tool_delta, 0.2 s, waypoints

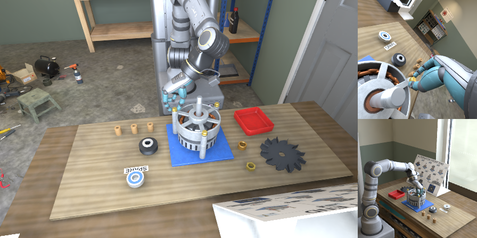R -19 398 497, 0 100 0, -99 0 -12, 6, tips 13 26 105, 13 54 105, 5 36 62. Base. Camera 527, -1 67 74, 100 1 0

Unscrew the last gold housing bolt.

R499499500500500503494t500504500i500495500m500500500 B500500500
